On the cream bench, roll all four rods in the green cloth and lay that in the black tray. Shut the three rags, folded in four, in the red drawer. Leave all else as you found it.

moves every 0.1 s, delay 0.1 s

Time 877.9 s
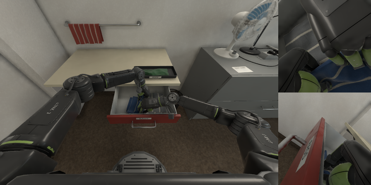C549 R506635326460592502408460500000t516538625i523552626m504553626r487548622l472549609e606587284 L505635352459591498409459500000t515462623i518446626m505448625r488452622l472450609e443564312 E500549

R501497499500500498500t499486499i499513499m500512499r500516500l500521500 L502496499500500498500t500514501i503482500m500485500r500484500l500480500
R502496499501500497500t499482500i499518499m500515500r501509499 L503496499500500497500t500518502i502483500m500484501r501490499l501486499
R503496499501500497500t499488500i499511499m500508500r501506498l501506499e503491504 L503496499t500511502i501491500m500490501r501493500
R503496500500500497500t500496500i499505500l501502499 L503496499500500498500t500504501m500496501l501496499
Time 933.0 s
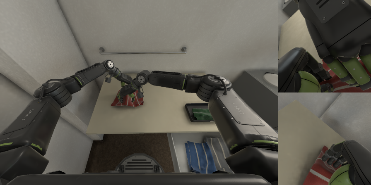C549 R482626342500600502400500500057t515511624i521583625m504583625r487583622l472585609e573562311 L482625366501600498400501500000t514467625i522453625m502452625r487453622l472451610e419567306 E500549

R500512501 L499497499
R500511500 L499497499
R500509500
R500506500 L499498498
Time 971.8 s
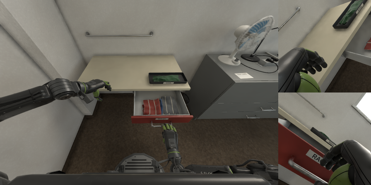C549 R542652303499571571499429571032t515523624i521570625m504570625r487571622l473573609e613605245 L452603338511598518451521415063t515492624i521415626m504415625r487414621l472412610e373556263 E500549

R500500500500500500500
R501499500
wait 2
L501500500500499500500
R502500501
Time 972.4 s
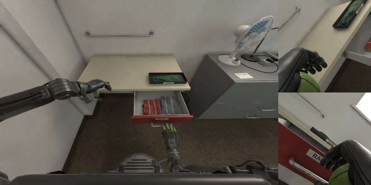C549 R542652303499571571499429571032t515523624i521570625m504570625r487571622l473573609e612606245 L452603338511598518451521415063t515492624i521415626m504415625r487414621l472412610e373556263 E500549

hold
R501499500
hold
hold
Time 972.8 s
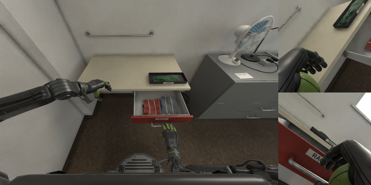C549 R542652304499571571499429571032t515523624i521570625m504570625r487571622l473573609e612605245 L452603338511598518452521415063t515492624i521415626m504415625r487414621l472412610e373557263 E500549

R500501501
R499503503
R499504505
R499506506
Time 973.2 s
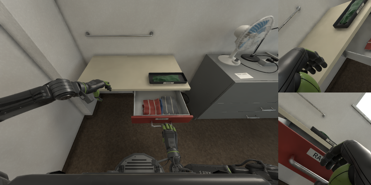C549 R542653305499571571499429571032t515523624i521570625m504570625r487571622l473573609e612606246 L452603338511598518452521415063t515492624i521415626m504415625r487414621l472412610e373557263 E500549

R499507508
R499508509500501500500
R499509509
R499509508
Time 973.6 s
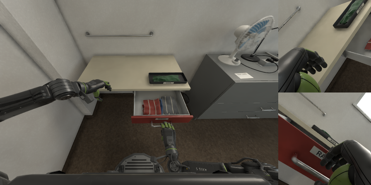C549 R541657308500571571500429571032t515523624i521570625m504570625r487571622l473573609e610607247 L452603338511598518452521415063t515492624i521415626m504415625r487414621l472412610e373557263 E500549

R499508508
R499506507
R499505505
R499503503
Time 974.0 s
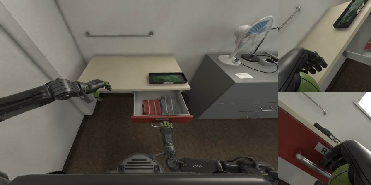C549 R541660312500571571500429571032t515523624i521570625m504570625r487571622l473573609e608609248 L452603338511598518452521415063t515492624i521415626m504415625r487414621l472412610e373557263 E500549

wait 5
R500500499
hold
hold
hold
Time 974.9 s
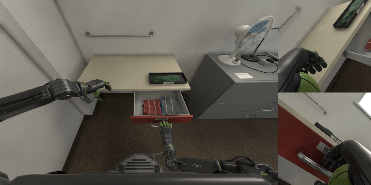C549 R540661312500571571500429571032t515523624i521570625m504570625r487571622l473573609e607609248 L452603338511598518452521415063t515492624i521415626m504415625r487414621l472412610e373557263 E500549

Rt500504500i500496500m500495500r500495500l500495500
hold
Rt500504500m500495500r500495500l500495500
Rt500503500i500496500m500495500r500495500l500495500
Rt500503500i500496500m500495500r500495500l500495500
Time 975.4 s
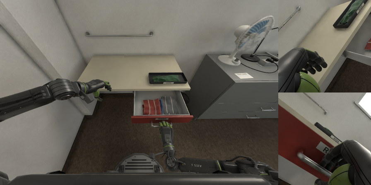C549 R540661312500571571500429571023t515527624i521566625m504565625r487566622l473568609e607609248 L452603338511598518452521415063t515492624i521415626m504415625r487414621l472412610e373557263 E500549

Rt500503500m500495500r500495500l500495500
Rt500504500i500496500m500495500r500499500l500495500
Ri500496500m500499499l500495500
Rt500504500i500496500m500500499r500501500l500495500
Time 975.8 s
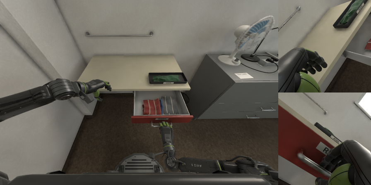C549 R540661312500571571500429571015t515531624i521561625m504560626r487562622l472561609e607609248 L452603338511598518452521415063t515492624i521415626m504415625r487414621l472412610e373557263 E500549

Rt500504500i500495500l500495500
Rt500504500i500501500l500495500
Rt500504500l500498500
Rt500504500l500501500
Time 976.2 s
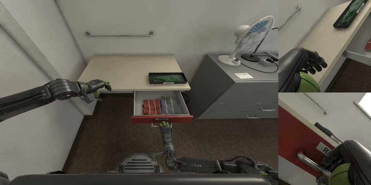C549 R540661312500571571500429571010t515535624i521560626m504561625r487563622l472557610e607609248 L452603338511598518452521415063t515492624i521415626m504415625r487414621l472412610e373557263 E500549

Rt500504500l500501500
Rt500504500
Rt500504500
Rt500501500m500500501r500499500
Rt501511496i500493498m500496499r500497499
Rt503523489i500486495m500493497r501495498l500499499
Rt504532483i499481493m500490495r501494498
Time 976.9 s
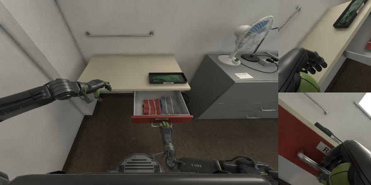C549 R540661312500571571500429571005t516541624i521560625m504561626r487563622l472558610e607609248 L452603338511598518452521415063t515492624i521415626m504415625r487414621l472412610e373557263 E500549

Rt504530483i499483493l501498499
Rm501491496l501497499
R501497499t504529484
hold
R501497499t503529485
R501497499500500501500
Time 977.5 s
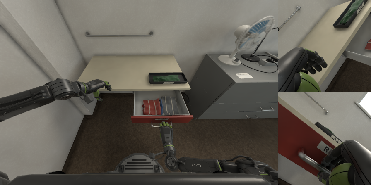C549 R540662312501571571499429571001t516543623i521558625m504559624r488562621l472559609e607609248 L452603338511598518452521415063t515492624i521415626m504415625r487414621l472412610e373557263 E500549

hold
hold
R501497502
R501497505
R501497509e500498508
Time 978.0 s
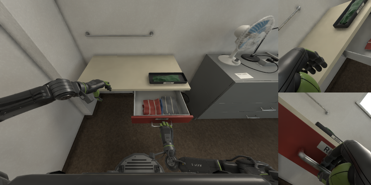C549 R540662312500571570499430571000t516543623i520557624m505558624r488561621l473558609e607609249 L452603338511598518452521415063t515492624i521415626m504415625r487414621l472412610e373557263 E500549

R501496514t503530484i500488495m500496498r500497499
R500495519501500502500i500491497m500499500
R500494522t504530484i500490496m500499500r500499500l500499500
R501492524
